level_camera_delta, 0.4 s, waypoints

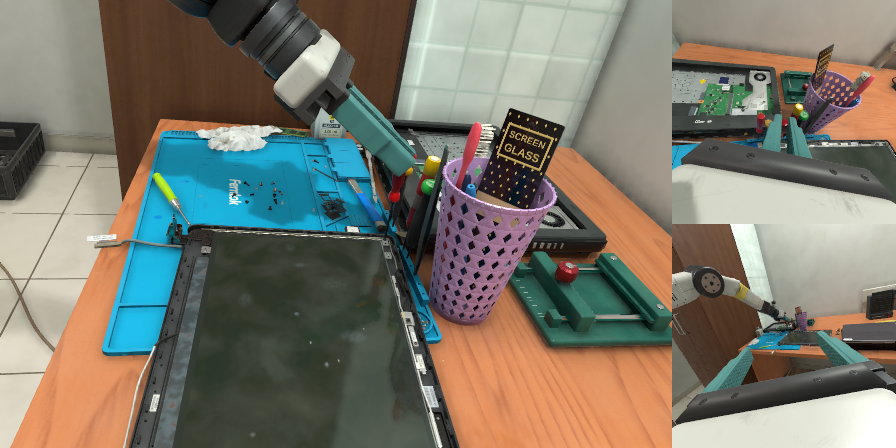R -540 87 94, 83 7 55, 55 -1 -84, 110. L 94 226 495, 79 61 -10, -13 0 -99, 11. Camera 343, 6 54 84, 99 -12 0

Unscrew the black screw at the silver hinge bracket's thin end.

R500500500500500500500 L498506500500467500489
